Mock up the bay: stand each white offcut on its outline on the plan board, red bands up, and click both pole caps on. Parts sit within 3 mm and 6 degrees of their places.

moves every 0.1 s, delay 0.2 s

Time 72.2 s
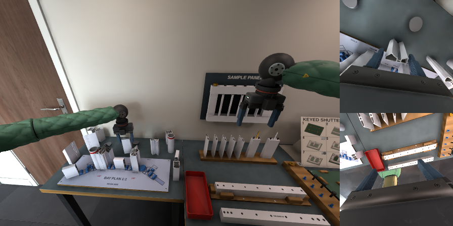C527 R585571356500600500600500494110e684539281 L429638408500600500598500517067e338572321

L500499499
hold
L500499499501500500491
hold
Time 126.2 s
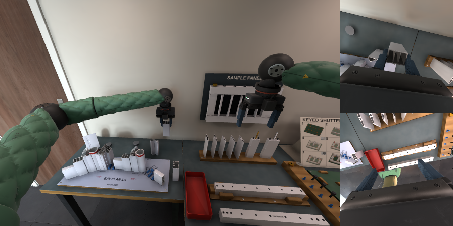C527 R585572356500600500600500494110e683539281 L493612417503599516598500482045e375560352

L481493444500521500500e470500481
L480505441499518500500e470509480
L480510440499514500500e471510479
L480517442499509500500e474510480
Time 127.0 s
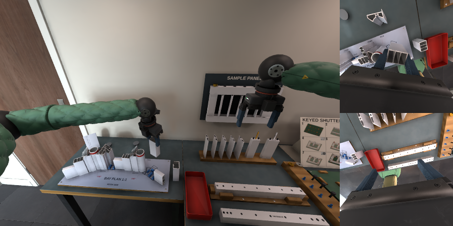C527 R585572357500600500600500494110e684539281 L479613373509599513581500442045e352563336

L496506489
hold
hold
L499508499
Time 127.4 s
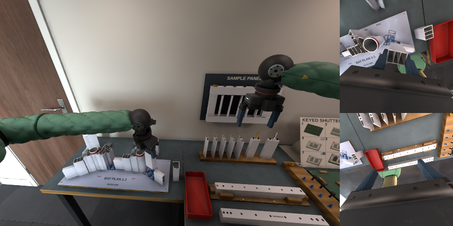C527 R585572357500600500600500494110e684539281 L476619363509599513582500442045e347566332

L499520499
L499531498e503516501
L500536499e502517501
L500532499e502515501
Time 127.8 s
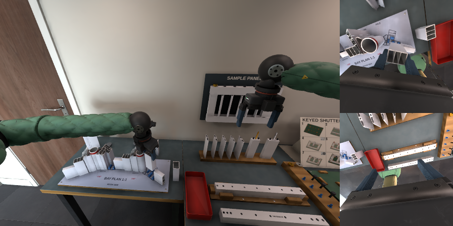C527 R585572357500600500600500494110e684539281 L476625363509599513582500442045e347570332

L499526499
L499518499
L499512498
L500505499
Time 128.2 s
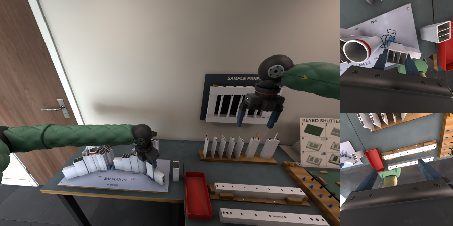C527 R585573357500600500600500494110e684539281 L476638363509599513581500442045e347575331

hold
hold
hold
L499499499500500500510
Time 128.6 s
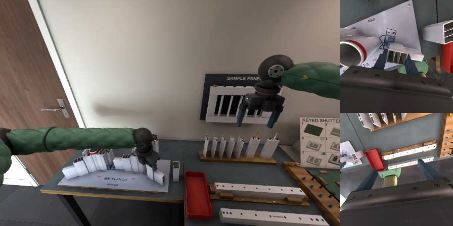C527 R585573357500600500600500494110e684539281 L476641362509599513581500442045e348577332

L499499499500500500508
hold
hold
L499499499
hold
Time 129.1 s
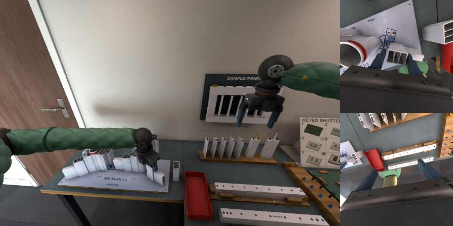C527 R585573357500600500600500494110e684539281 L476641362509599513581500442054e348577331

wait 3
L499487499
L499472500
L500455500
L499447502499498500514e502475504
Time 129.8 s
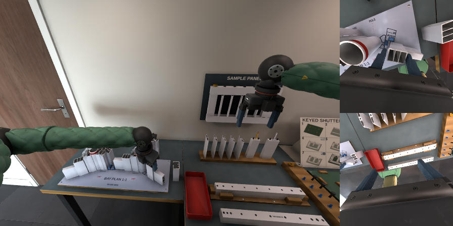C527 R585573357500600500600500494110e684539281 L476636362509599513582500442053e347574331

L499452515497491502500e508474510
L498463529495483503500
L498482543493479503500
L498499550492478503500
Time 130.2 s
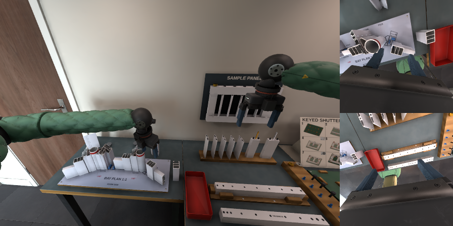C527 R585571357500600500600500494110e683539282 L475616369505599510588500453067e350563335

L498513554494481503500
L498519553496487502500e524509518
L498522549498492501500e522509516
L499522543e520509514
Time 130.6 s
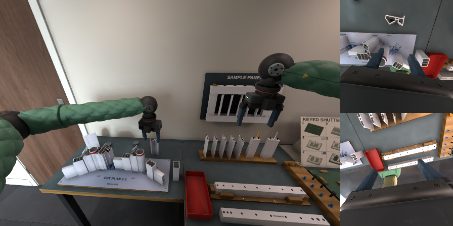C527 R585572357500600500600500494110e683539281 L475618389500600501597500477067e356564340

L499518532
L499510520
L498506509
hold
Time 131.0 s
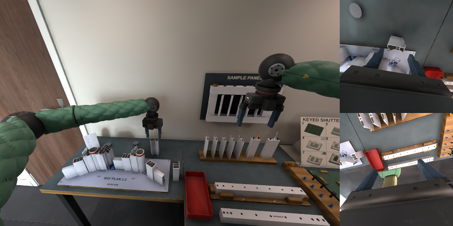C527 R585572356500600500600500494110e683539281 L474627406500600499598500482067e364568345

hold
hold
L499514499
L499527499
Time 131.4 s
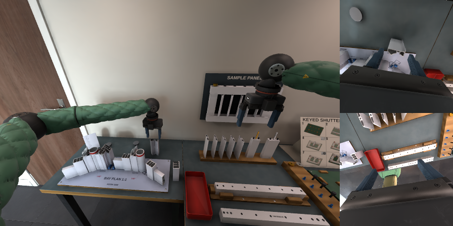C527 R585572356500600500600500494110e683539281 L474628407500600500598500482067e364568345

L499528499
L499518500
L500509499500500499500
hold
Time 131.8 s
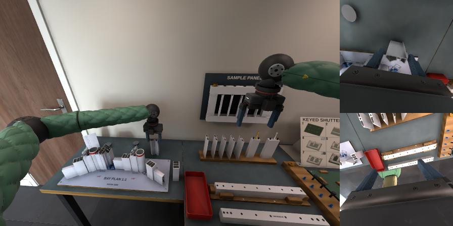C527 R585572356500600500600500494110e683539281 L474639407500600500598500482067e364573345

hold
L499498499500500500481
hold
hold
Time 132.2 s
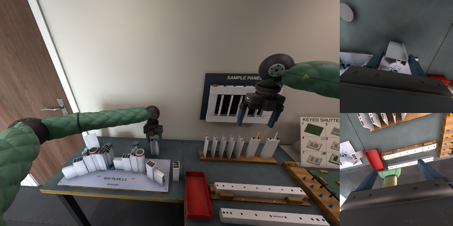C527 R585572356500600500600500494110e683539281 L475639407500600500598500482067e364574345

hold
L499499499500500500491
L499499499500500500490
hold
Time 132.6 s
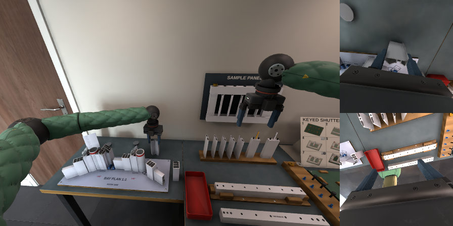C527 R585572356500600500600500494110e683539281 L474639407500600500598500482053e364574345

hold
L499485498500502500500
L499470497500505500500e503486503
L498457495501514500500e501479502
L497452492500524500500e500479501
L497455489500533500500
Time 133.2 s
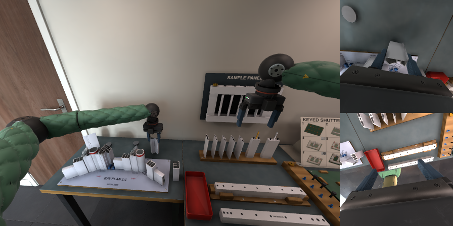C527 R585572356500600500600500494110e684539280 L475634407500600500598500478053e364571345

L496459488500540500500
L496468485500543500500
Re498501505 L496472484500544500500e497490498
L496475482500546500500e496491497
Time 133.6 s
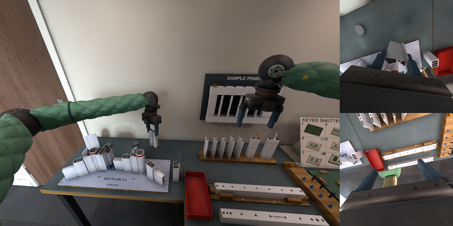C527 R585573356500600500600500494110e683539281 L473616403500600500577500436053e361563344

L495478480500547500500e495493496
L495481479500546500500e495495496
L495483477500546500500e495498496
L494485472500545500500e493498494
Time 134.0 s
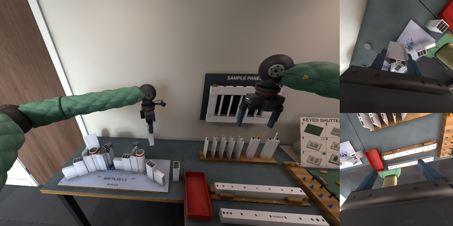C527 R585572356500600500600500494110e684539281 L472604395500600500511500401053e357557340

L492487467500542500500
L492492463500531500500
L492496462499519500500
L493500469
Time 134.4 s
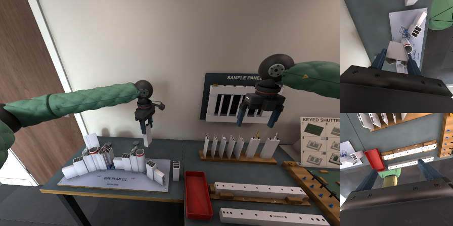C527 R585572356500600500600500494110e683539281 L470598384500600501455501411053e353555337

L495500481500500500500
L497500491
hold
L500499499
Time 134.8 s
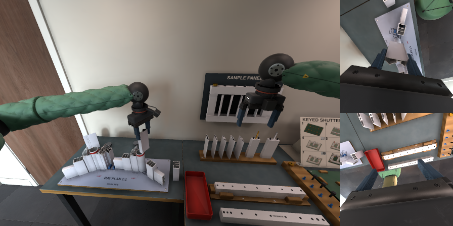C527 R585572357500600500600500494110e684539281 L468598372500600500441500419053e348556333

hold
hold
hold
L499508499500499500500
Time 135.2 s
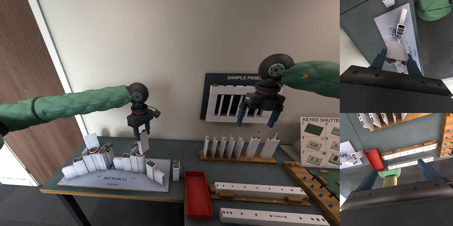C527 R585572357500600500600500494110e684539281 L468598371500600500442500419053e348557333

L499520499e502508502
L499531499
L498538499
L498544499
L498546500
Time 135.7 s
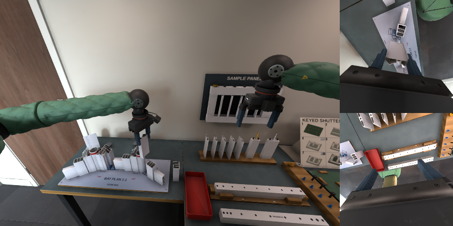C527 R585573357500600500600500494110e684539281 L468607371500600500442500418053e348560333

L498545499e503520501
L498542499e503518501
L499529499
L499518499
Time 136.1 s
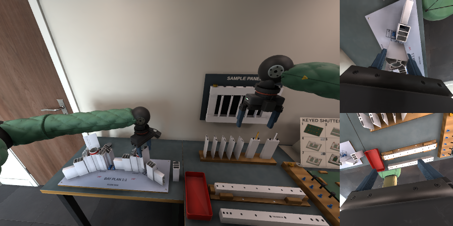C527 R585573357500600500600500494110e684539281 L467627371500600500442500418053e347570332

L499507499
hold
hold
hold
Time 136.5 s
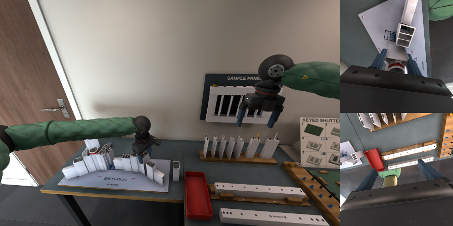C527 R585572356500600500600500494110e684539281 L467636371500600500442500418053e347573331

L499500500
L499502501500500500510
L499501501500500500509
L499500500
hold
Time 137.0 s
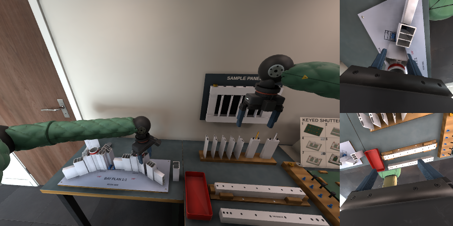C527 R585572357500600500600500494110e684539281 L467637372500600500442500418053e347574332

hold
hold
hold
hold
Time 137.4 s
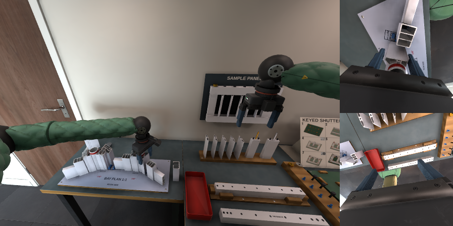C527 R585573357500600500600500494110e684539281 L467637372500600500442500418062e348574332

L499487499
L499474499
L500463499
L501458499500503500484e505483505
L508468497500513500500e509485509
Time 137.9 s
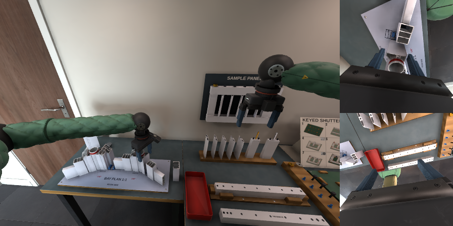C527 R585572357500600500600500494110e684539281 L467628372500600500442500418062e347570332

L516484495500523500500e515492514
L524498493500533500500
L530505493500537500500
L534511491500537500500
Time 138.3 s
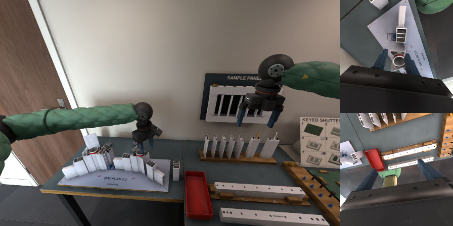C527 R585572357500600500600500494110e684538281 L472618371500600500424500435046e350564335

L536515490500535500500
L540517489500530499500e536510524
L544518489500525499500e540511525
L544517489500516500500e543512525
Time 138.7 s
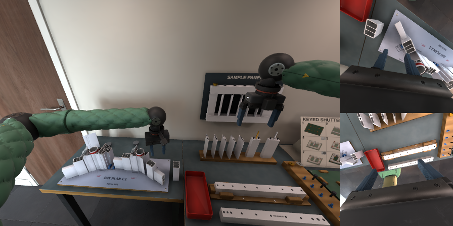C527 R585572356500600500600500494110e683539281 L490626367500600500401500488046e365569346

L539516490500508500500e540512521
L528509493e529509514
L516504495501499499500
L506502496
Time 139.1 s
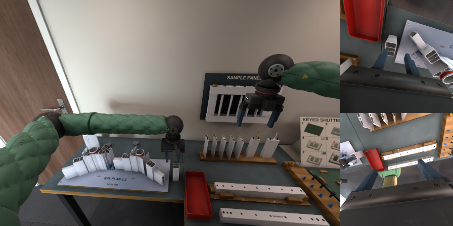C527 R585572356500600500600500494110e683539281 L505632363499600499400499505046e378572354

hold
hold
L500499499
hold
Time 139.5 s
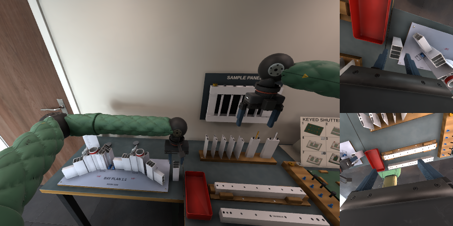C527 R585572356500600500600500494110e683538281 L508633362500600500400500503046e382573356

hold
L499512499
L499525499
L499525499
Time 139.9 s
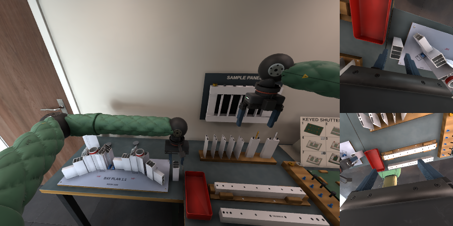C527 R585572356500600500600500494110e683538281 L508633362500600500400500503046e382573356

L499517500
L499509499
hold
hold
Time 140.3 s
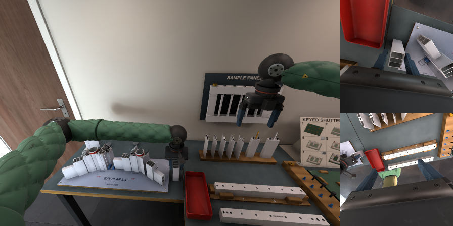C527 R585572356500600500600500494110e683538281 L508644362500600500400500503046e383579355

L499498499500500500481
hold
hold
hold
hold
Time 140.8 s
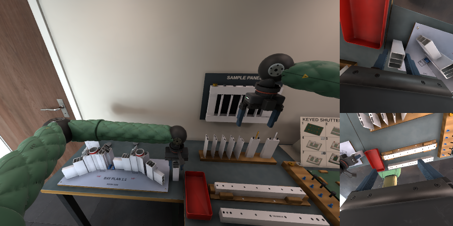C527 R585572356500600500600500494110e683538281 L508644362500600500400500503032e383579355

hold
L499499499500500500492
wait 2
L498485499500499500500
L496469500500497500500
L491454501500491500500e493478499
L485448501500485500500e487474496
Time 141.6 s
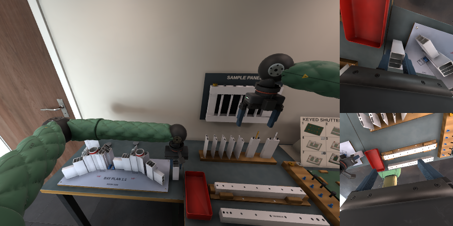C527 R585572356500600500600500494110e683538281 L508640362500600500400500502032e382578355

L478446502500478500500e483473493
L472453503499473500500e477479489
L467459504499470500500e474482486
L464463505500468500500
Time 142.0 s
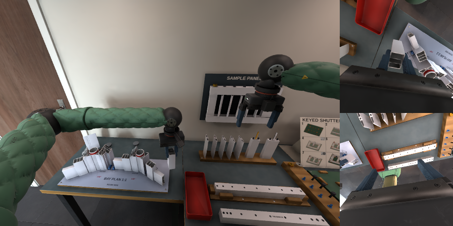C527 R585572356500600500600500494110e683538281 L500619364500600500403500476032e376567353

L460471505500467501500
L456474506500466500500
L454480506500466500500
L452485506500468500500e464494471
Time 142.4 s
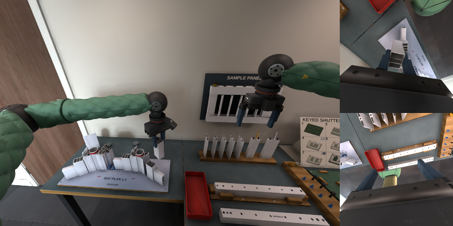C527 R585572356500600500600500494110e683539281 L485604366500600500426500433032e363559345

L448489507500470500500e465495468
L445493508500472501500e463498465
L442499508500475501500
L441502509500479500500
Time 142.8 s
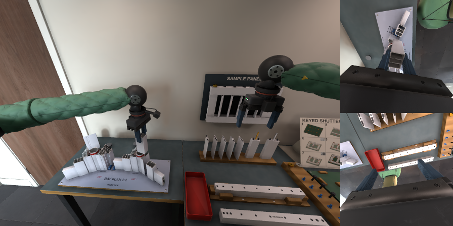C527 R585573357500600500600500494110e684538281 L463599369500600500465500406032e346556331

L439508509500484500500
L438511509500489500500e470508459
L442514507500495500500e476506463
L447515507e480506467
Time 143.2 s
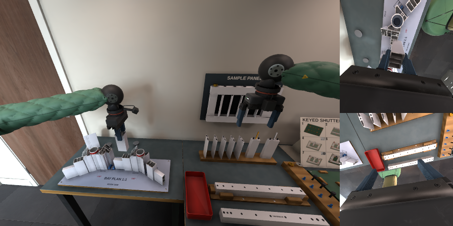C527 R585572357500600500600500494110e684539281 L438601373501600500493500400032e331559312

L460513505
L475508503500502501500
L489503501
L497500500
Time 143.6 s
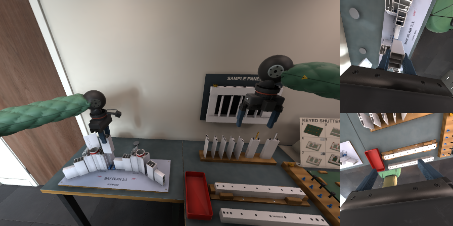C527 R585572357500600500600500494110e684539281 L418608376501600500496500400032e321561296

hold
hold
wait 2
L501498499
L502498499
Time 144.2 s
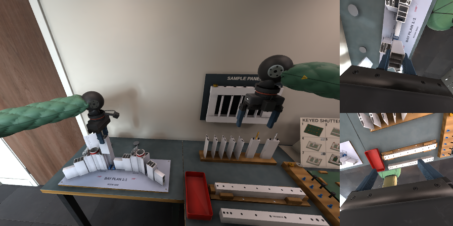C527 R585573357500600500600500494110e684539281 L416609376500600500494500400032e320562295

hold
hold
hold
L501508499
L501518499501500500500
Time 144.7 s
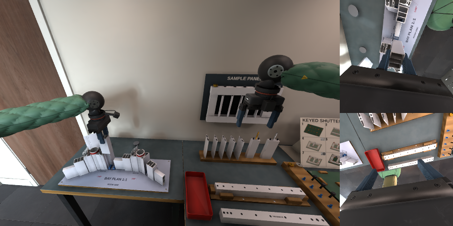C527 R585573357500600500600500494110e684539281 L416609376500600500494500400032e320562295

L500523499
L500523499
L499524499
L498525500
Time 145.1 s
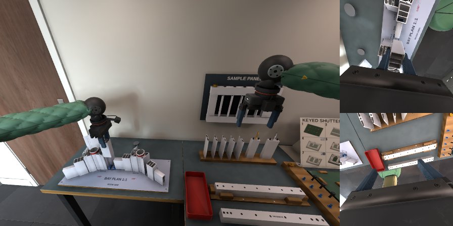C527 R585573357500600500600500494110e684539281 L416617376500600500494500400032e320564295

L499529500e503507505
L501532500e504508507
L502531499e504509507
L502527499e504509507
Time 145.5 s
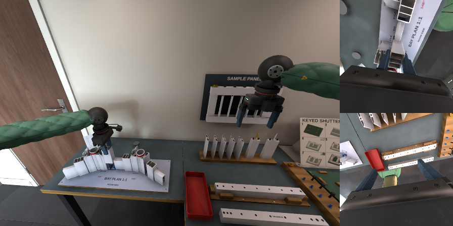C527 R585573357500600500600500494110e684539281 L416630377500600500494500400032e320567294

L501519499
L501513499
L501506498
hold
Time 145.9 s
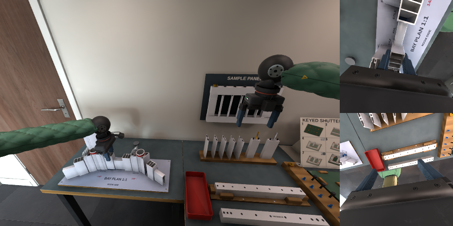C527 R585572357500600500600500494110e684539281 L416640377500600500494500400032e321570295

hold
hold
L500499499500500500510
L500499499500500499509
hold
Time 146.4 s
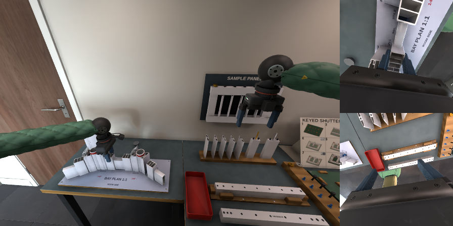C527 R585572357500600500600500494110e684539281 L416641377500600501494501400032e321570295

hold
hold
L501499499
hold
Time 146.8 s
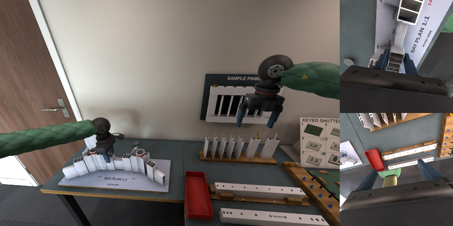C527 R585572357500600500600500494110e684539281 L416641377501600501494501400041e320570295

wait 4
L500487499
L500474499
L498459500500499501500
L495452503500496501506
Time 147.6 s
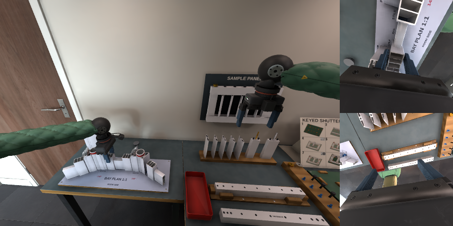C527 R585572357500600500600500494110e684539281 L416640377501600501494501400041e320570295

L485459510500489500500
L474473517499482500500e499491499
L464487523499477500500e499494498
L460497527500476500500
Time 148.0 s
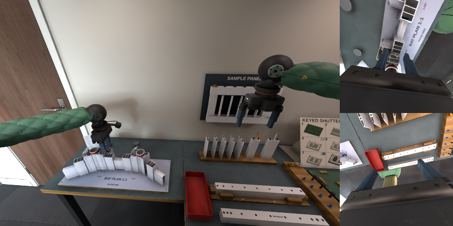C527 R585572357500600500600500494110e684539281 L411622380500600501506501400047e319565293

L456503530500477500500
L455505530500479500500
L454506530501482500500
L453506531501485501500
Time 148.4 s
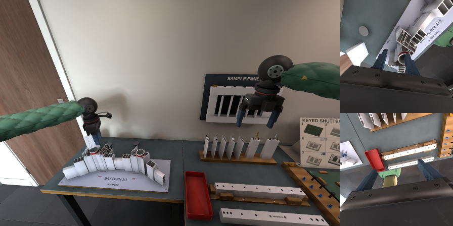C527 R585573357500600500600500494110e684539281 L396621390501600499535499406047e318565291

L452506532500488501500e505500511
L454506532500492501500
L457505530501496501500
L462505526
